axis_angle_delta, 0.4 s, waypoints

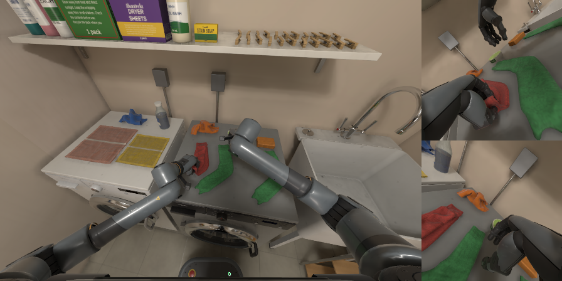R 599 -109 958, 0 1 -100, 100 2 0, 37, tips 16 20 123, 26 74 125, 6 74 125, -15 74 121. L 516 85 870, 20 -10 -97, -87 44 -23, 10, tips 19 -41 119, 25 -64 123, 6 -70 123, -15 -70 121. Base. Head 0 46. Camera 131 0 1476, 70 0 -72, 0 -100 0

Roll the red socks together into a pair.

right position: 0.0 0.0 0.0; thumb: 0.0 0.0 0.0; index: 0.0 -0.1 0.0; middle: 0.0 -0.1 0.0; ring: 0.0 0.0 0.0
left position: 0.4 -0.2 -0.1; rotation: -0.53 -0.83 0.14 1.7; gripper: 0.0; thumb: 0.0 -0.2 0.1; index: 0.0 0.4 0.0; middle: 0.0 0.5 0.0; ring: 0.0 0.6 0.0
base: 0.0 0.0 0.0
